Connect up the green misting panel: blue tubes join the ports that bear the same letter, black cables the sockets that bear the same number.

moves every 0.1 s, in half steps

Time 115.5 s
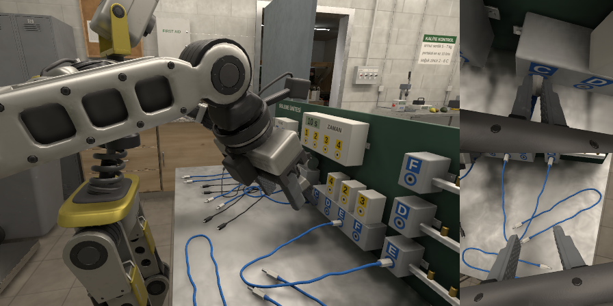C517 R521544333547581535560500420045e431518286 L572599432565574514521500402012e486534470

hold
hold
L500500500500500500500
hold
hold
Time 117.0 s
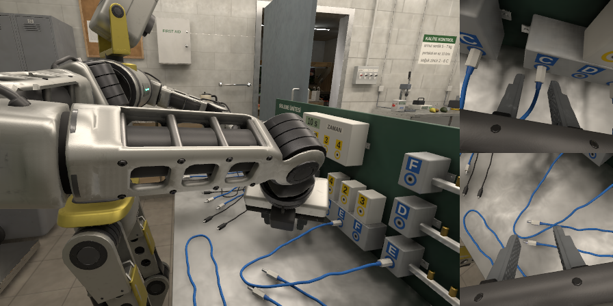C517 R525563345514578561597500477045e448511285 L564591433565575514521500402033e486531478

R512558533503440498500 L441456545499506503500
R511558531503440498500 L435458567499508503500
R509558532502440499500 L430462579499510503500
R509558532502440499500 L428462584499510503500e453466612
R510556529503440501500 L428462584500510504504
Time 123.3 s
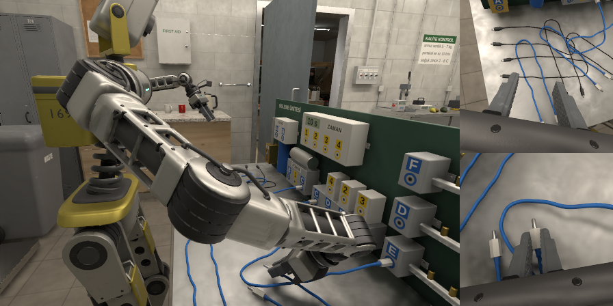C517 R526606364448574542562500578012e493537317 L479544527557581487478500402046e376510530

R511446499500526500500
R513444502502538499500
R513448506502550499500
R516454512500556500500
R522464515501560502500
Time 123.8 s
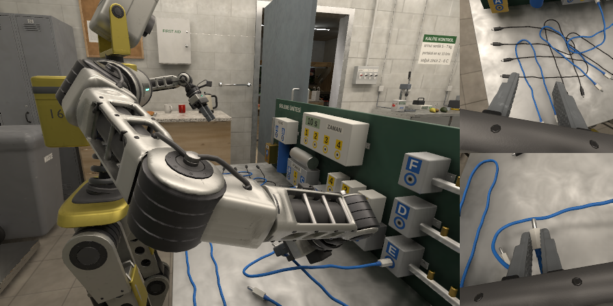C517 R529593364464575556584500555012e485530305 L479544527557581487478500402046e376510530

R530474517501560502500
R540484521500560500500
R547492526500560500500
R551496529502560499500
R552500526502560499500
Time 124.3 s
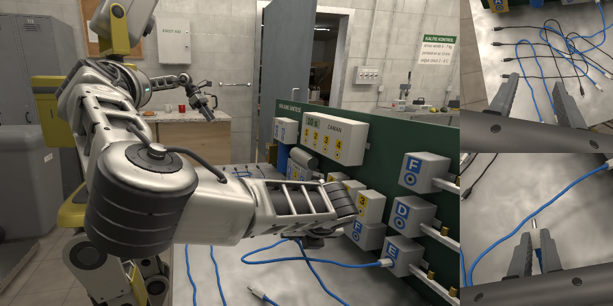C517 R540588371502574567600500497012e479527299 L479544527557581487478500402046e376510530

R552500526500560500500
R551500524498560501500
R551500524500560500500
R550500522500560500500
R546500520500558500500
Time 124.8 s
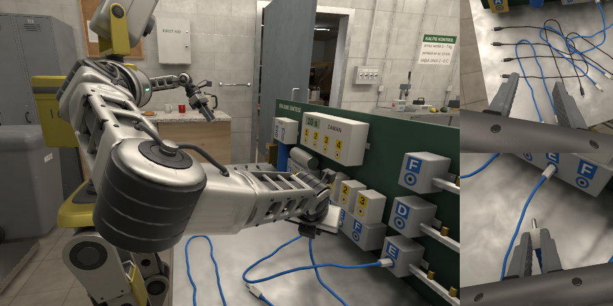C517 R554589378537574556584500445012e482527301 L479544527557581487478500402046e376510530

R543500519500556500500
R541506516500558500500
R535516510500560500500
R529526502500560500500
R524532498501556497500
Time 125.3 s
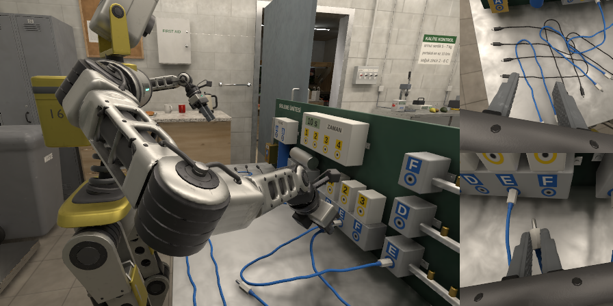C517 R563592382559575530545500411012e487535310 L479544527557581487478500402046e376510530

R527532499501546497500e517536541
R531528501500532500500e519526542
R537518504500518500500e521516537
R536512507
R531506506500502500500
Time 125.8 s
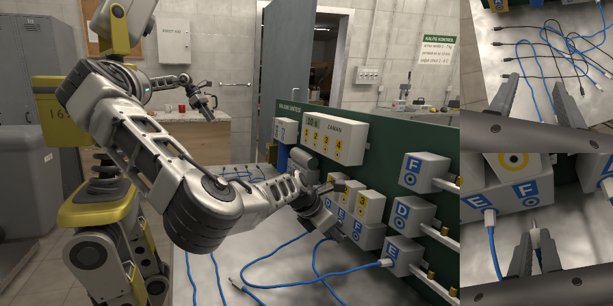C517 R572598383566574514521500402012e491542320 L479544527557581487478500402046e376510530

R520504503
R510500501
hold
hold
hold
hold
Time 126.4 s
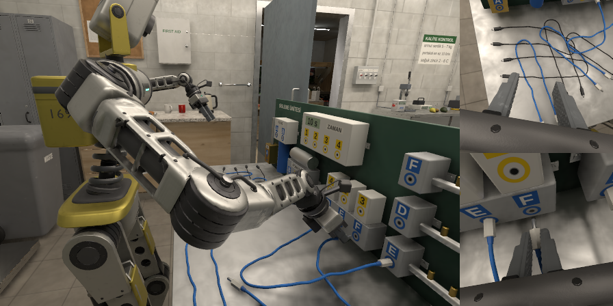C517 R575598383566574514521500402012e493542321 L479544527557581487478500402046e376510530

hold
R497502499
hold
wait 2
R508500502
R516500504
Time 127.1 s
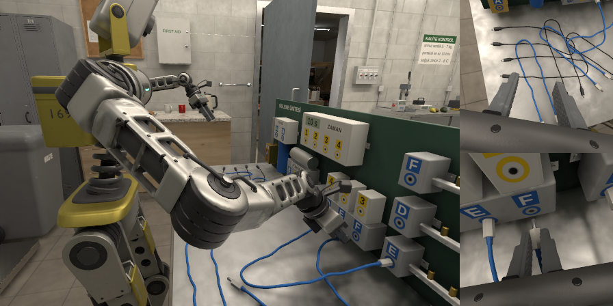C517 R575599383566574514521500402012e493542322 L479544527557581487478500402046e376510530

R519500505498500501500
R518500504
R515500503
R514500504
R510498501
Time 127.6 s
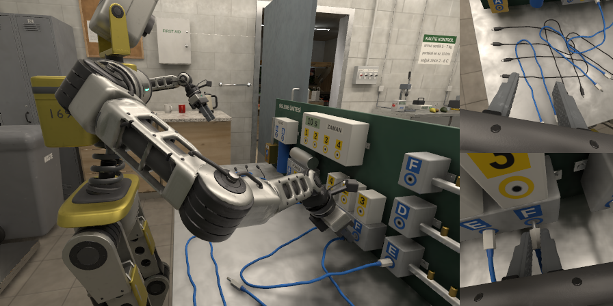C517 R579599384565575513521499402012e495542325 L479544527557581487478500402046e376510530

hold
hold
R513498502
R521496504502500496500
R525494504501502495500
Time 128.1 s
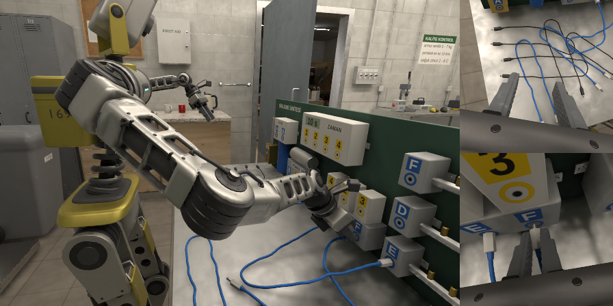C517 R580599384565575514521500402012e496542326 L479544527557581487478500402046e376510530

R528492505
R530490504502500492500
R535490505
R540488505503500489500
R545486507502500487500
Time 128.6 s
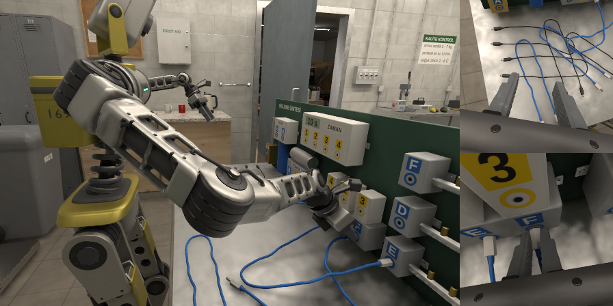C517 R582599385565575514521500402012e496542327 L478543526557581487478500402046e376510530

R544486505
hold
hold
R527488503502500492500
R517492502501500495500
R507496501501500497500
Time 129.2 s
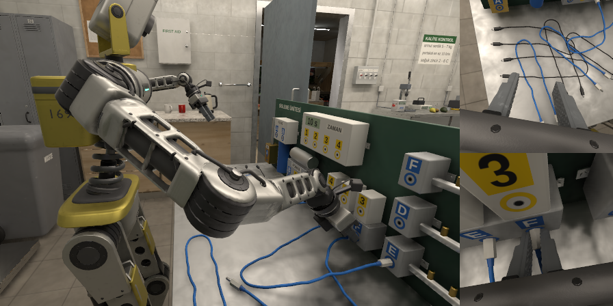C517 R582599385565575514521499402012e496542327 L479544527557581487478500402046e376510530

R497500499500500500500
R496500500
R496500500498500501500
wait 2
R500500500500500500500
hold
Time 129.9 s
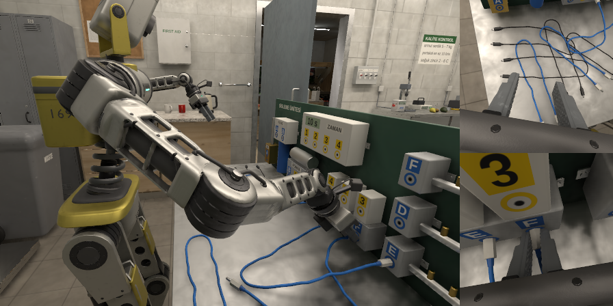C517 R582599385565575513521499402012e496542327 L479544527557581487478500402046e376510530

hold
hold
R497500499500500500510
R496500498500500500511
hold
R500498500500502500507
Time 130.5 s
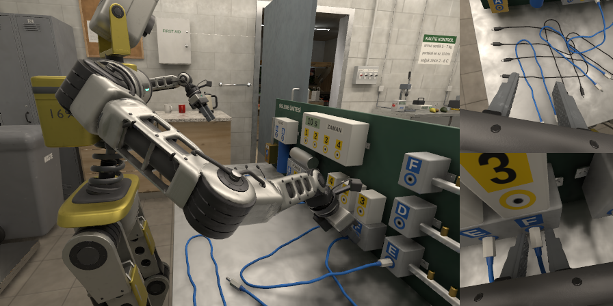C517 R581599384565575513521499402023e496542327 L479544527557581487478500402046e376510530

R496492500
R487482498
R473472490500502500500
R460468486500508500503
R441472474500520500500
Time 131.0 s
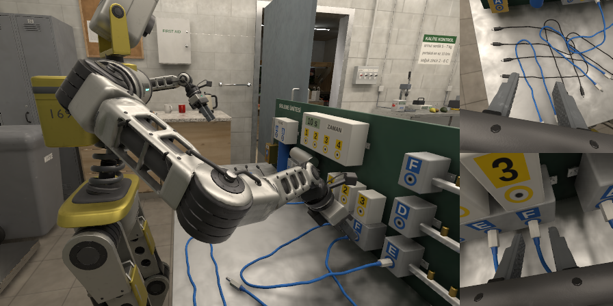C517 R576593383566575511518499402033e494541322 L479544527557581487478500402046e376510530

R428482463500530500500
R416492449500542500500
R406500441500552500503
R401506435500556500500e473500472
R399506436500556500500e487482473
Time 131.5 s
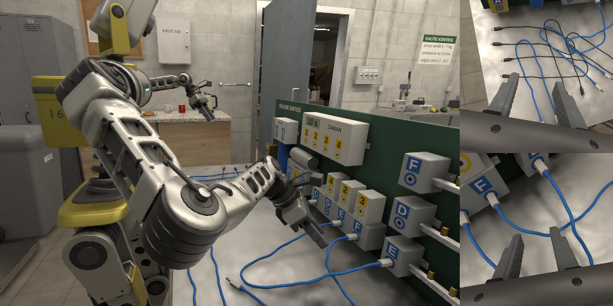C517 R553591369565575486479500402036e485542313 L479544527557581487478500402046e376510530

R399506436500558500500e493480479
R396508435500558500504e486494483
R396508435498558501500e484498484
R394508436498558501500e491488484
R394506439500558500500e497478483
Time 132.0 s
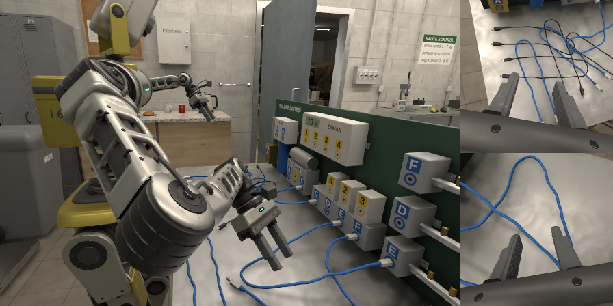C517 R526593352550574455433500426040e482539307 L479544527557581487478500402046e376510530

R394506439500558500504e497476483
R391506438498558501500e494476481
R392506440499556503500e483482478
R399508444501554502500e480480477
R410508450500548500500e481478479
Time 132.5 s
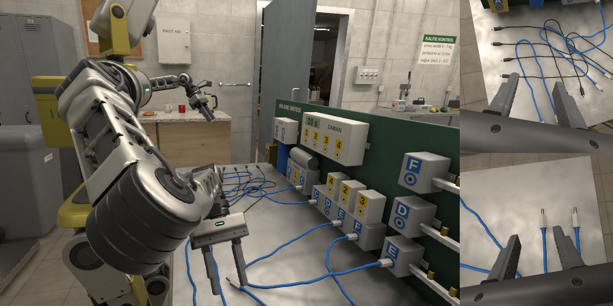C517 R498594336522575437405500467044e479533301 L479544527557581487478500402046e376510530

R434504464498536501500
R456502479499524503500
R478500490
R494500497500504500500
hold
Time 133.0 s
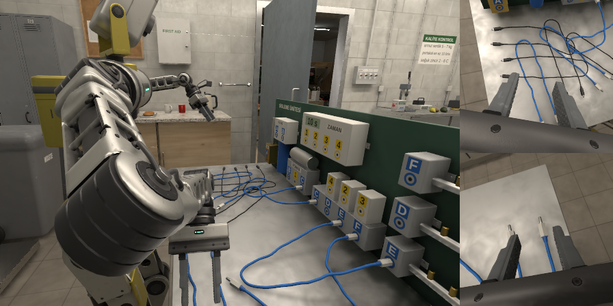C517 R488594330509574434401500486044e476530298 L479544527557581487478500402046e376510530

hold
R499510494500502500500
R498522488500506500491
R498538480500512500500
R498548476500514500495
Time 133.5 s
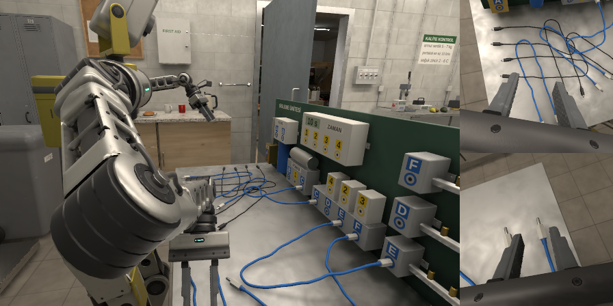C517 R488599328506574433400500491035e475531298 L479544527557581487478500402046e376510530

R498548476500512500500
R498542480500510500500
R498534485
R500526491500502500500
R500518496
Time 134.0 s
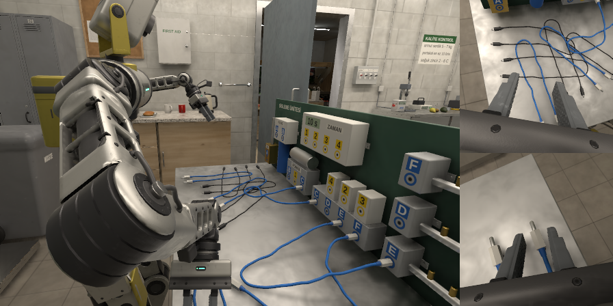C517 R487609323501574433400500498030e474533298 L479544527557581487478500402046e376510530

R501512497
R500506500
R500502500
hold
R500500500500500500470
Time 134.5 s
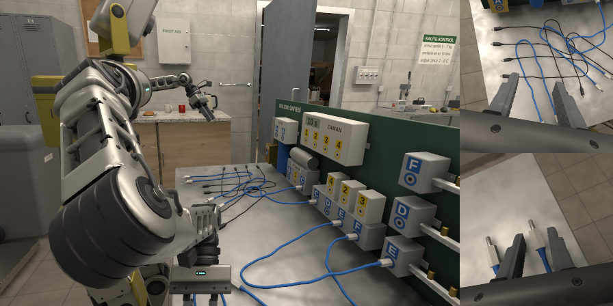C517 R487611323501574433400500498030e474534299 L479544527557581487478500402046e376510530

hold
hold
hold
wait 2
R501490502
R501480506
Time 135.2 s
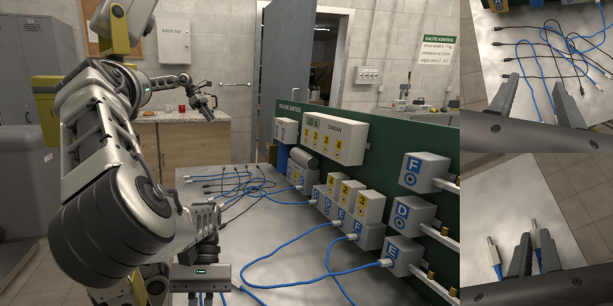C517 R487610323501574433400500498012e473534299 L479544527557581487478500402046e376510530

R503464514500496500500
R508452526500492500500
R518446543500482500500
R527446560500472500500e541502527
R532454569500468500500e568488542
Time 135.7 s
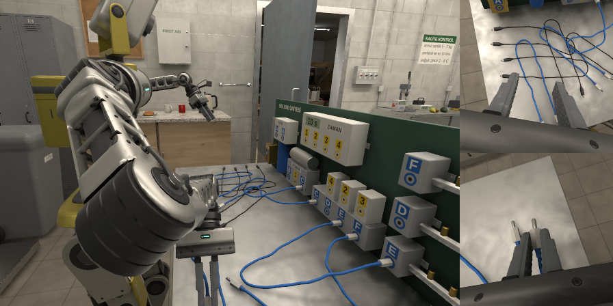C517 R491597334512574434402500482012e478533301 L479544527557581487478500402046e376510530

R532462569500466500500e581474553
R535464570500464500500e583466561
R539460581500458500500e583462573
R545456592500454500500e576462581
R550460596500450500500e560470577
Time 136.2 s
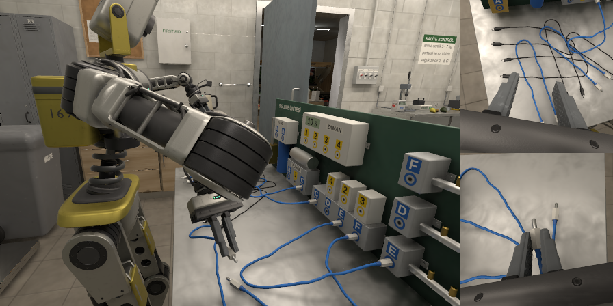C517 R502586355536574443415500447012e499524319 L479544527557581487478500402046e376510530

R556470595500450500500e546476564
R568484590500450500500e534476556
R579498586500448500500
R588512586503448501500
R593520583503446501500
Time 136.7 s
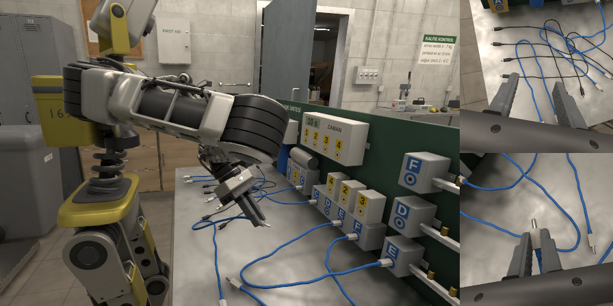C517 R522585379557574466449500414012e508518333 L479544527557581487478500402046e376510530

R596518584502446499500e512478525
R598516583502446499500e510480526
R596520584502446499500e508488523
R592526581502448499500e507494521
R587532577502448499500e507502528
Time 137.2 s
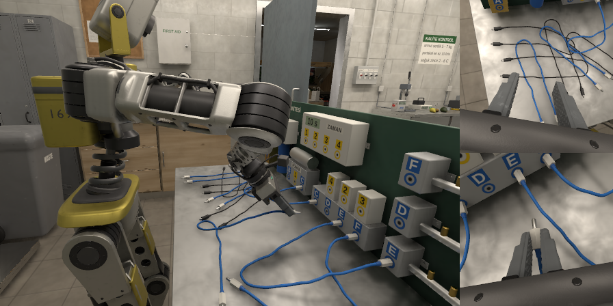C517 R546591402567574496495500400012e511514340 L479544527557581487478500402046e376510530

R584536572501452502500
R577536558501462502500
R568530542503474501500
R555520524
R544514512502496499500e502506520
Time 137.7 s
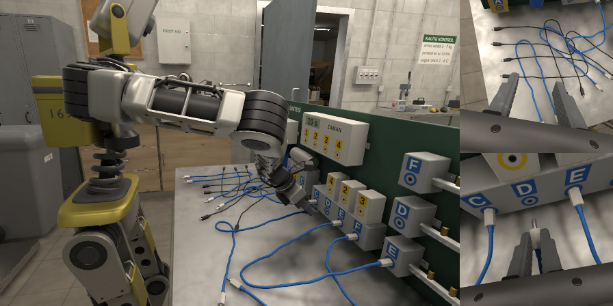C517 R564598414566574514520500402012e512517348 L479544527557581487478500402046e376510530

R531508506
R520506503
hold
hold
hold
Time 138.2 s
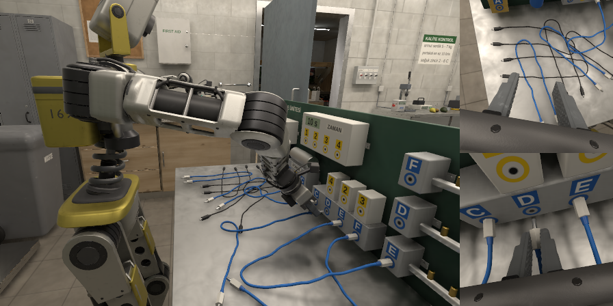C517 R568599415566574514521501402012e512518350 L479544527557581487478500402046e376510530

hold
hold
R506500503498500501500
R515500505
R517500506
R515500503
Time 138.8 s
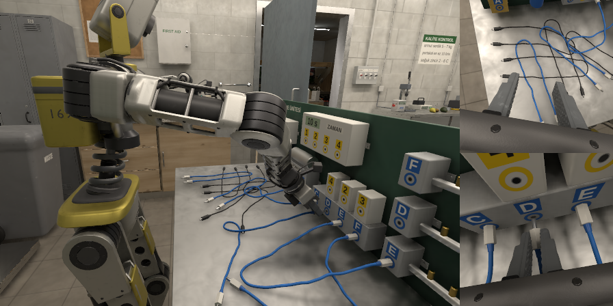C517 R571599416566574514521500402012e512518352 L479544527557581487478500402046e376510530

R515500503
R515500503
hold
hold
R505500501500498500500
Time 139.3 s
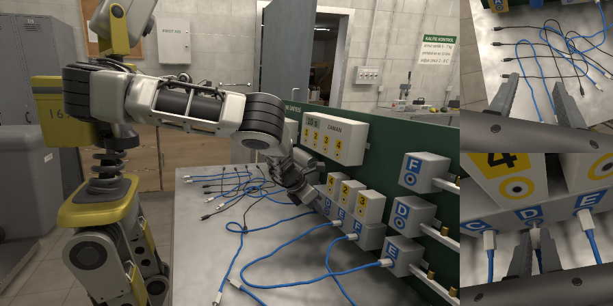C517 R572599416565574514520500402012e512518353 L479544527557581487478500402046e376510530

hold
hold
hold
R513498502501500497500
R522496502
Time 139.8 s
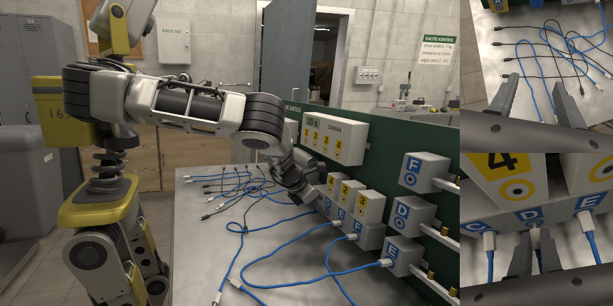C517 R573599416565574514521500402012e512518354 L479544527557581487478500402046e376510530

R526496501501500497500
R526494501501502495500
R532492500501502493500
R538490499
R543488499501502490500
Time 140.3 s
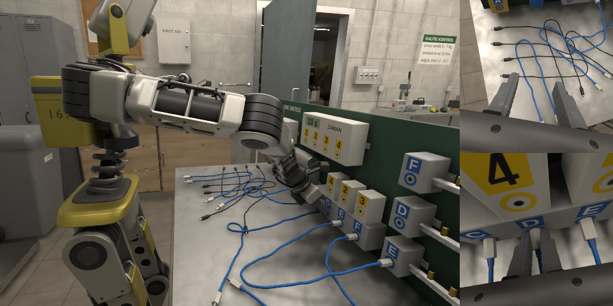C517 R575599416565575514521500402012e512519355 L478544527557581487478500402046e376510530

R543488499
R546486499
hold
hold
R531490498501502493500e501496506
R520494498500500496500e501494502
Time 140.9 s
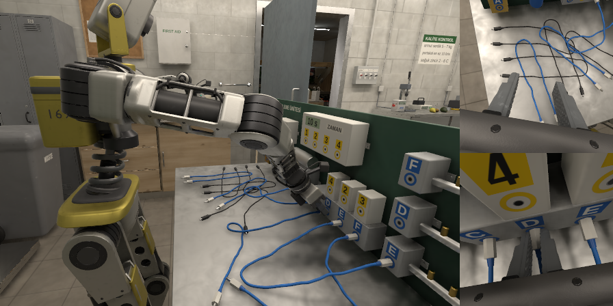C517 R575599416565575514521500402012e512519355 L478544526557581487478500402046e376510530

R506498499499500498500e501494502
R496502500498500501500
R493502499499500503500
hold
hold
